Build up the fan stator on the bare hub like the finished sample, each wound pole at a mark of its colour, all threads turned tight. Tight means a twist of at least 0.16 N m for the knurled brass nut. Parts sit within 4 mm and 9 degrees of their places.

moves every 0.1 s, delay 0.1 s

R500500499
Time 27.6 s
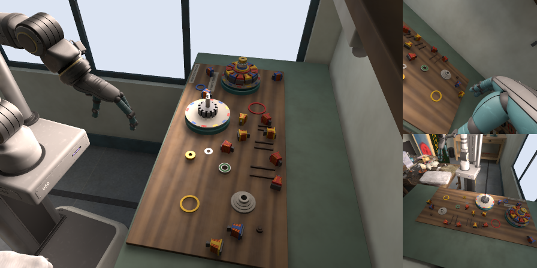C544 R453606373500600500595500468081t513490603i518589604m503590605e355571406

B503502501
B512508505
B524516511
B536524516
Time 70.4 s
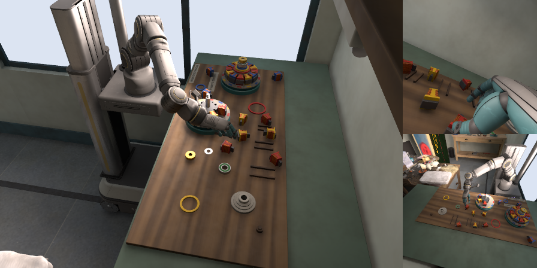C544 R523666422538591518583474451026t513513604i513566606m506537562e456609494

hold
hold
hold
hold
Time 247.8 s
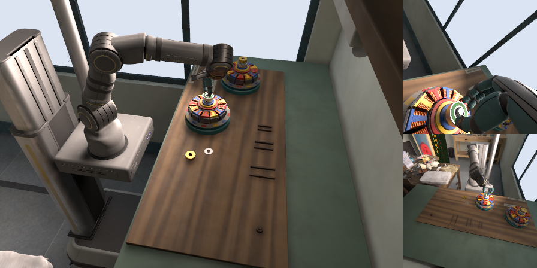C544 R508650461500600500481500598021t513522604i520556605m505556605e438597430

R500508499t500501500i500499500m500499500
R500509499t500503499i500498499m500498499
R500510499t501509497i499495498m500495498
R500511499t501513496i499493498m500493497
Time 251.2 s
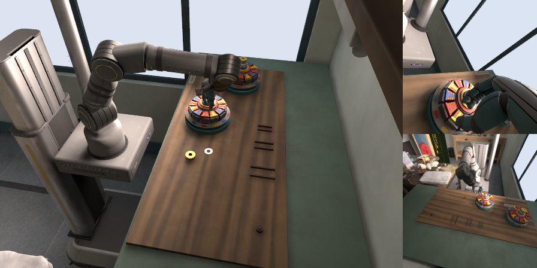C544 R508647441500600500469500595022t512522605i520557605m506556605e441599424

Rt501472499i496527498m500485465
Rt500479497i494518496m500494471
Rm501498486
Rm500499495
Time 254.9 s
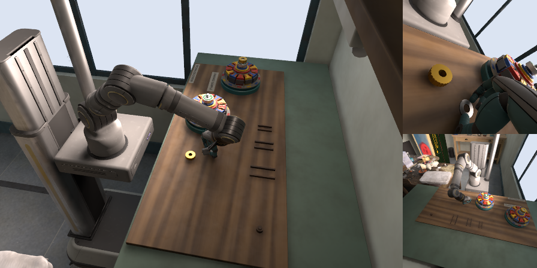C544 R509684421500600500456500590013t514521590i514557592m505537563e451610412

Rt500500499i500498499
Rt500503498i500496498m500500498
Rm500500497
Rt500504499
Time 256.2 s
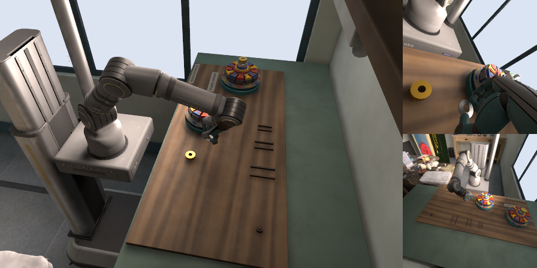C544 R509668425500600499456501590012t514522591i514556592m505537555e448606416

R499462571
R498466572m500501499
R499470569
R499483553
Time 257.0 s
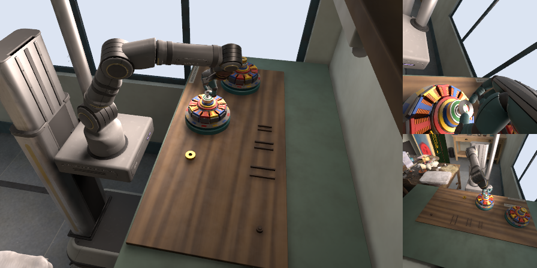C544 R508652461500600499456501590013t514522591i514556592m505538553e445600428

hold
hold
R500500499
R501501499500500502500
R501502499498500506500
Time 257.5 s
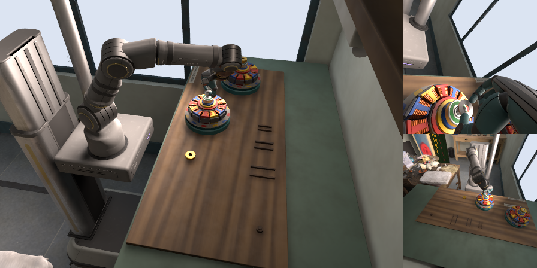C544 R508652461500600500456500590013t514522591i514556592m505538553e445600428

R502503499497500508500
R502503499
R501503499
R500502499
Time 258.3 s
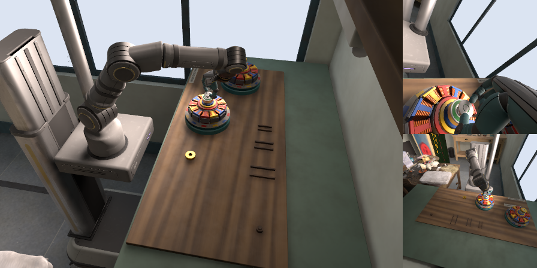C544 R508654461493600497456500590013t514522591i514556592m505538553e449602428

R500503499
R500503499
R500504499
R500505499
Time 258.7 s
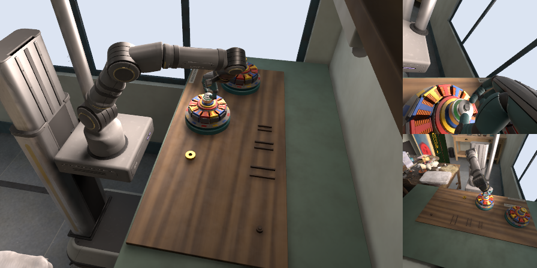C544 R508655461493600497456500590013t514522591i514556592m505538553e449602428

R500505500
R500505500
hold
hold
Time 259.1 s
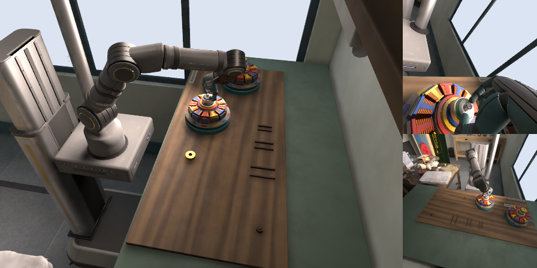C544 R508656461493600497456500590013t514522591i514556592m505538553e449603428

hold
hold
hold
Rt500503499i501497499
Rt500500499i500499500
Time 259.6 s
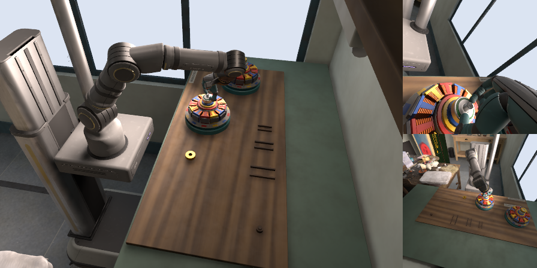C544 R508657461493600497456500590013t514521591i514556591m505538553e449603428

Rt500499500i500501500
R500500499t500498500i500502500
Rt500497500i500503500
Rt499495500i499506500m500499503
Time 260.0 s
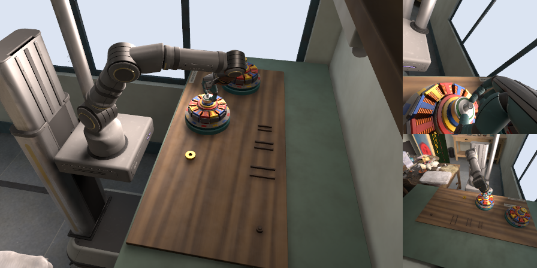C544 R508657461493600497456500590015t514520591i515557591m505538553e449603428

Rm500500505
Rm500500505
Rt500499500m500500505
Rm500499504
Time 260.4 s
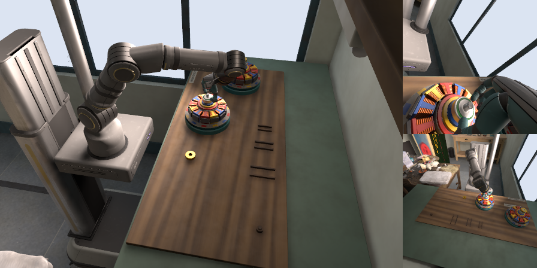C544 R508657461493600497456500590022t513516591i514562591m505537558e449603428

R500492497m500499504
R499479494
R494471479
R486473456501500498500
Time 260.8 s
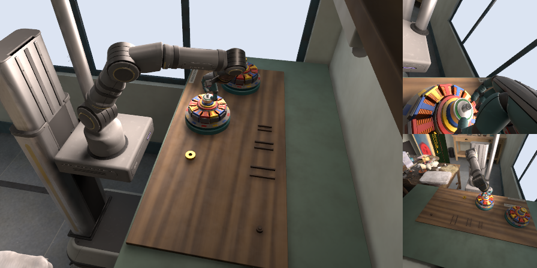C544 R508654460493600497456500590021t513516591i514563591m505536562e449602428

R481484444
R482499448501500498500
R488507465
R494508481
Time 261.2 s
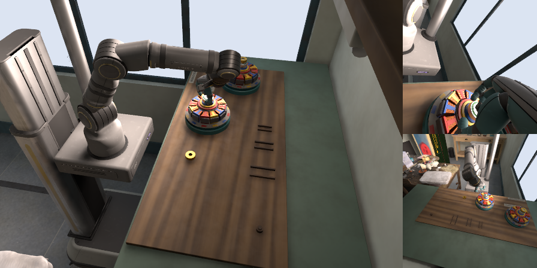C544 R503649445495600498456500590021t513516591i514563591m505536562e442599426

R498504492500500500500
hold
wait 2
Rt500499503i500503505m500500504
Rt501492510i501511511m499504519
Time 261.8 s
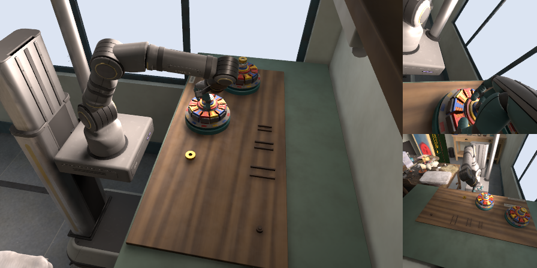C544 R502651442495600498456500590021t513516591i514563591m505536562e441599425

Rt502482513i503520512m499520535
Rt502478510i505520508m500546537
Rt500483503i503513502m501548523
Rt498491500i504506500m501535508
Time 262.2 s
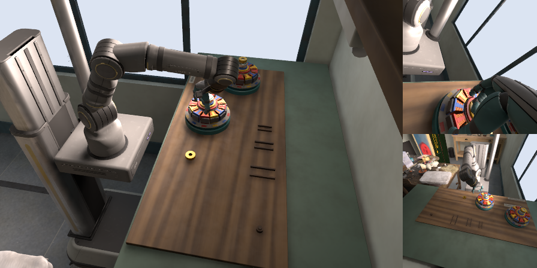C544 R502651442495600498456500590056t515500604i516583605m504554598e441599425

Rt498495499m501516500
hold
hold
R497504490t499503501i500495501m500498500
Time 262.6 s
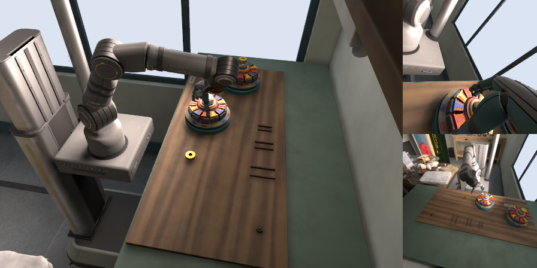C544 R502651442495600498456500590081t513490603i520589604m505589606e441599425

R494510479500500499500t500508501i500489501m500492500
R489520464501500498500t500511501i500486501m500488500
R486527455t500512500i500489500m500488500
R484532451501500498500t500511500i500489500m500488500
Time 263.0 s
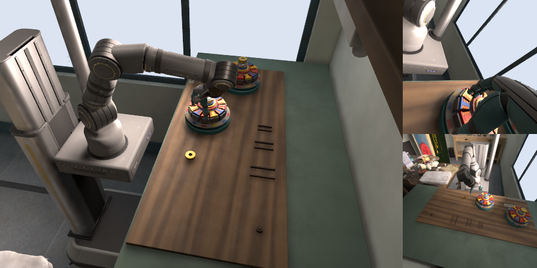C544 R501653437496600498456500590071t513497605i520578606m505582605e440598424

R484533451501500498500t499511500i500496500m500488500
R485531455t500507500i500496500m500495500
R487527461500500498500t500501500i500501500
R490522471500500499500t500505500i500496500m500498500
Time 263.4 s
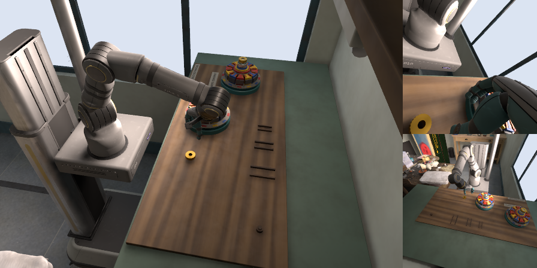C544 R496663422498600500456499590047t513509605i520570606m505569605e438599420

R494517481t500501500i500498500
R496513488t500505500
R498510492t501513498i500494499m500493498
R498506494t499500500i500499500m500499500
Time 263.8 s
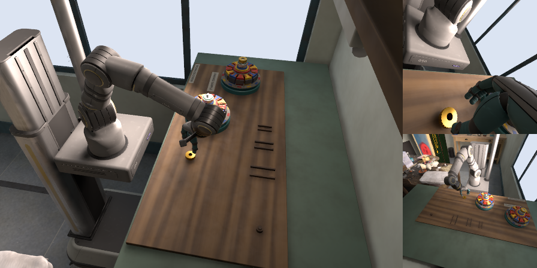C544 R493670414499600500456500590043t513512605i520567606m505567606e438600418

R499503497t500497500i500501500m500501500
hold
hold
hold
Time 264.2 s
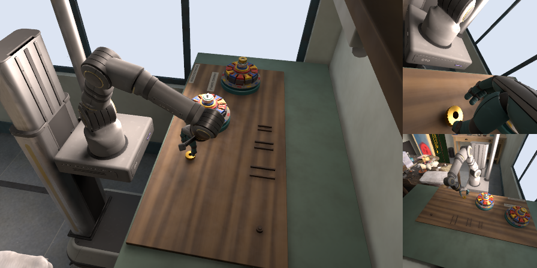C544 R493671413499600500456500590041t513513604i520567605m505567605e438600417

Rt500499500
R501504500
R502513500500500499500
R502521500
R501524500
R501520500t500505500i500495500m500495500
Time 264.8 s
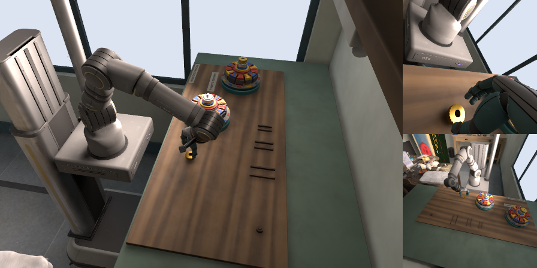C544 R493674413500600500456500590042t513512604i520567605m505567605e439601416

R500512500
Rt500505500i500495500m500495500
Rt500504500i500495500m500495500
Rt500504500i500495500m500495500
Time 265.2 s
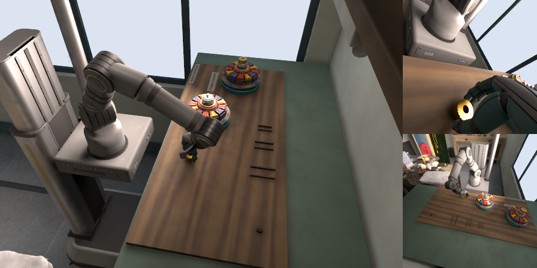C544 R493680413500600500456500590033t513516604i520562605m505562605e440602415

Rt500504500i500495500m500495500
Rt499500500i500499500m500499500
Rt500506499i500498499m500498499
Rt501511497i500496498m500496498
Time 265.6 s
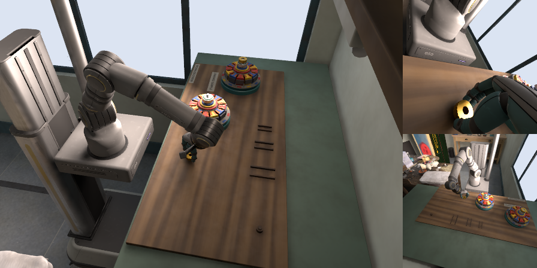C544 R493680413500600500456500590029t513517605i520559606m505559606e440602415

Rt501515497i499494499m500494498
Rt501513497i499494499
Rt501513497i499493499m500493498
R501493500
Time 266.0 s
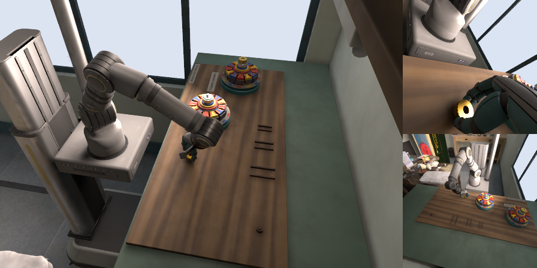C544 R493680413500600500456500590026t513520604i520558605m506559605e440602415

R501479500
R503462507
R507447521
R512443540
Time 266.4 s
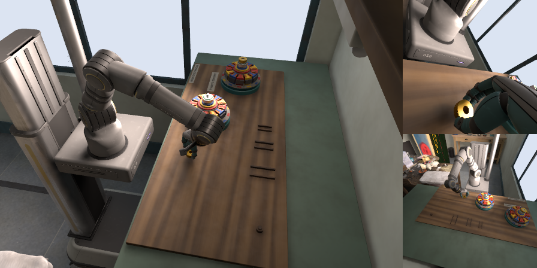C544 R493675413500600500456500590026t513519604i520558605m506559605e439601416

R518449558
R521457570
R523463576
R523465578
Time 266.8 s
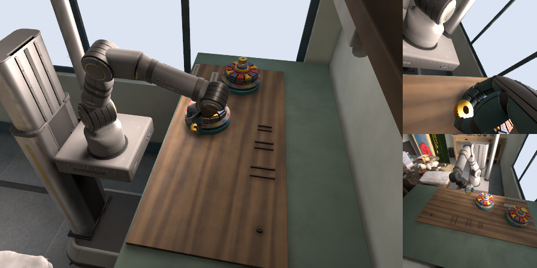C544 R498658429500600499456501590026t513519604i520558605m506559605e437598423

R523466577
R520475567
R515490550
R509501530
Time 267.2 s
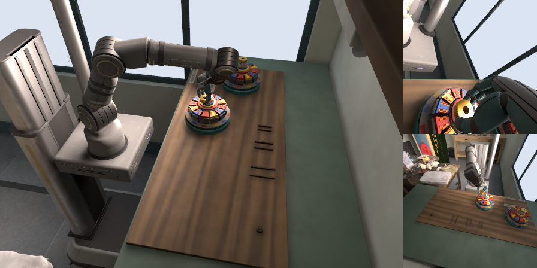C544 R505648453500600499456501590026t513519604i520558605m506559605e442599428

R505505514
hold
hold
hold
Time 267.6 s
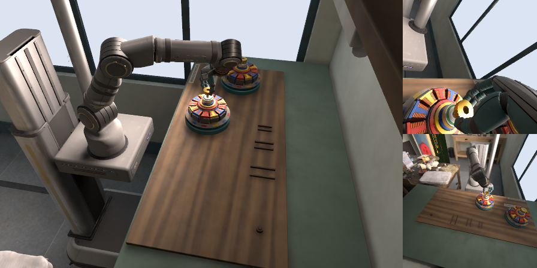C544 R508648461500600500456500590026t513519604i520558605m506559605e445600429

hold
R500500499501500500500
R500501499
R500502500501500501500
R500503500
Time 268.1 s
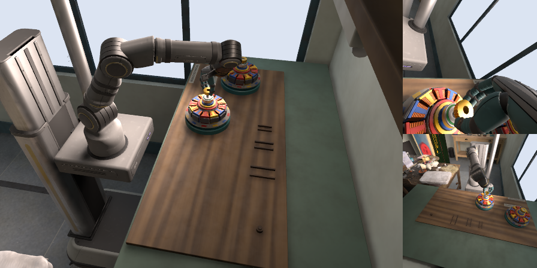C544 R508648461500600500456500590026t513519604i520558605m506559605e445600429

R500504500
R500505499
R500505499
hold
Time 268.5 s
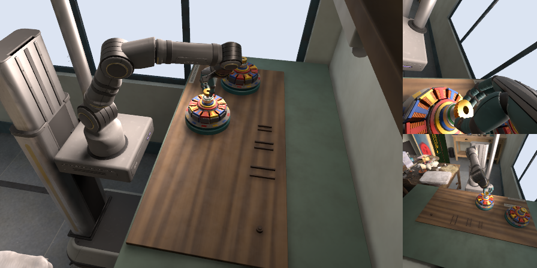C544 R508650461499600501456499590026t513519604i520558605m506558605e445600429

hold
R500499500
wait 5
R501500500t502513497
Re500499506
Re500498511
Re499497515
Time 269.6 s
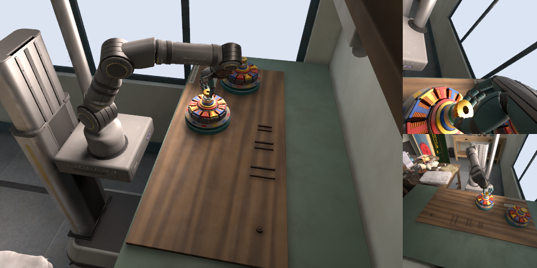C544 R508650461499600501456499590026t514519604i520558605m506558605e445600429

Re499497516
Re499497516
R500500500500514500500
R500500500500535500500
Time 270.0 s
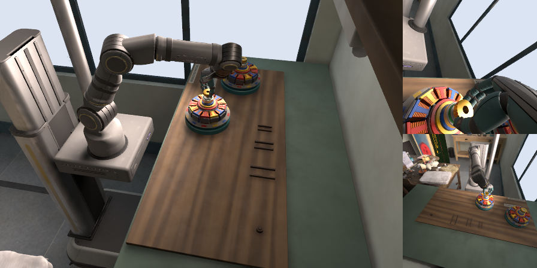C544 R508650461499600501456499590026t514519604i520558605m506558605e445599434

R500500499500556500500
R501500499500568500500
R501500499500572500500
R501500499500573500500
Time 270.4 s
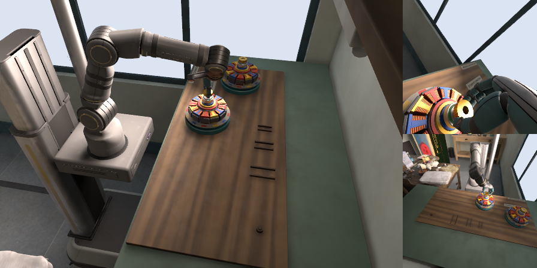C544 R508650461500600501502499600026t514519604i520558605m506558605e433594437

R501500499500573500500
R501500499500573500500
R501500499500573499500
R501500499500573499500
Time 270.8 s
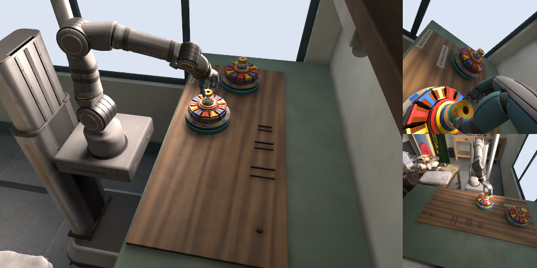C544 R508650461499600500573500569026t514519604i520558605m506558605e414591443

R501499499500573499500
R501500499500573499500
R501500499500574499500
R501500499499574499500e515515554
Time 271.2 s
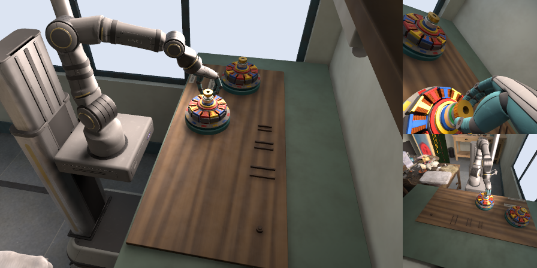C544 R508650461500600501600500496026t513519604i520558605m506558605e404593453

R501500499499574499500
R501499499499574500500
R501499499500574500500
R501500499500574500500t501513497m499494498
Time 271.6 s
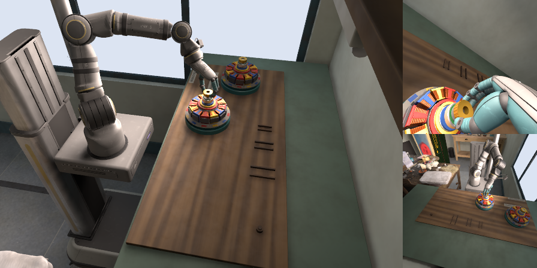C544 R508650461501600500567499425026t513519604i520558605m506558605e410599470

R501500499500574500500t501506499i500497499m500497499
R501500499500573500500t501500500i500501500m501500500
R500500499500559500500t501499500m500501500
R500500499500537501500t501498500i500502500m500502500
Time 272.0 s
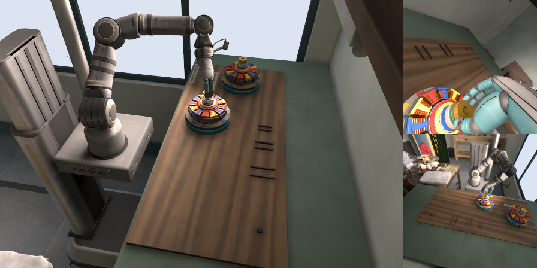C544 R508650461501600499492499400028t512518604i520558605m506559605e429610484

R500500500501517501500t501498500i500503500m500502500
Rt501497500i500504500m500503500
R500499499501487500500
R500498499501463500500t500499500i500503500m500502500e463479494
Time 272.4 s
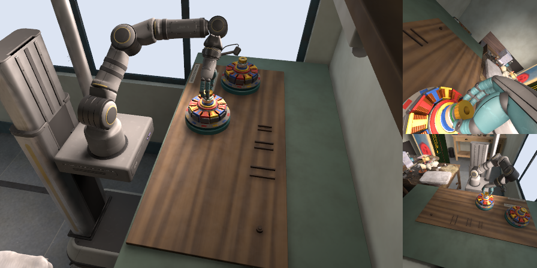C544 R508651461499600499460499408033t513516604i520561605m506562605e438615485

R500498499500441500500
R500498499500429500500
R500499499500425500500t499500500m499501500
R500500499500424501500
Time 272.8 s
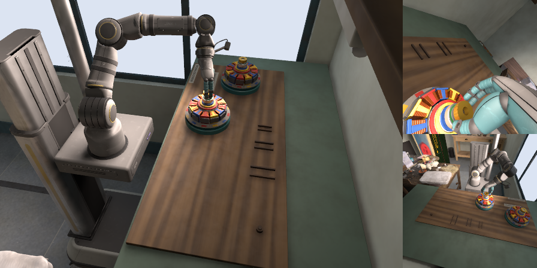C544 R508650461500600499508499400037t513514604i520564605m506563606e425607482

R500502499500423501500
R501503500500423501500
R501503501500424500500
R501502501500426500500
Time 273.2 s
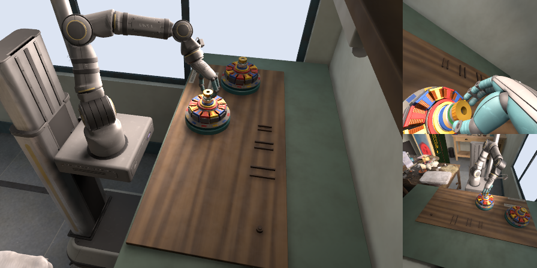C544 R507650460499600500580500439037t513514604i520564605m505564606e408596463

R501501500500427500500
R501500498500427500500
R502500498500427499500
R502499498501425499500
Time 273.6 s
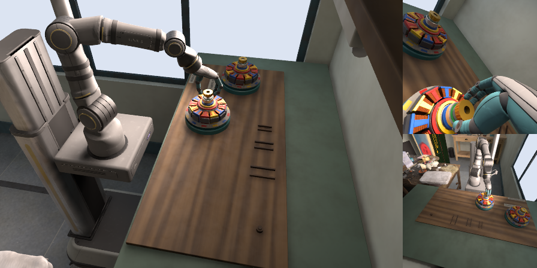C544 R507651461498600500599502515037t513514604i520564605m505564606e405592448

R502499499501424499500
R502499499501423499500
R502499499501423499500
R502499499501423499500
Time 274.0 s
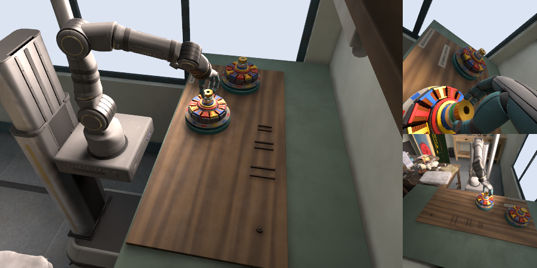C544 R508651461499600499556502583037t513514604i520564605m505564606e419592441

R501500499501423500500
R500500499501423500500
R500500499501423501500t500505500i500495500m500495500
R500500499501424501500
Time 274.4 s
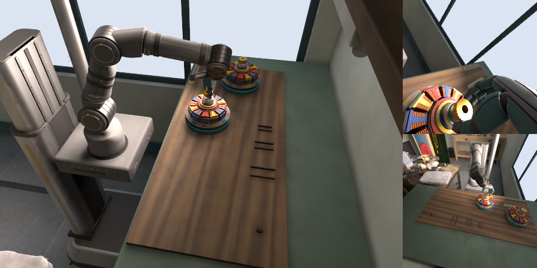C544 R508651461500600499476501597037t513514604i520564605m505564606e440596438

R500500498500435501500t500505500i500495500m500494500
R500500499500457501500t500504500i500499500m500494500
R500499498t500504500m500499500
R500499498500493500500t500503499i499496499m500497498
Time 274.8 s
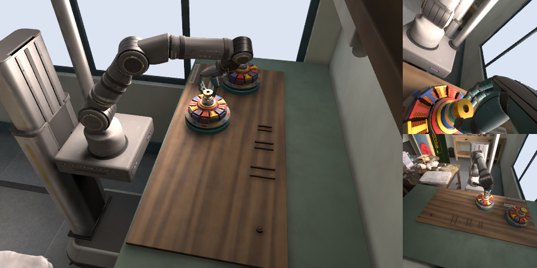C544 R508651461500600500417500555028t513519605i521561606m505559606e454605440

Rt500508498i499493499m500495498
Rt501512497i499491498m500492497
R500499499500503500500
R500499498500521500500
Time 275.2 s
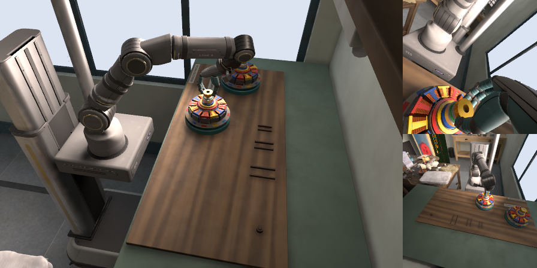C544 R508651461500600500413500550026t513520604i520560606m505559605e455605440

R500499498500544500500
R500499498500564499500
R500499498500574499500
R500499498500577500500
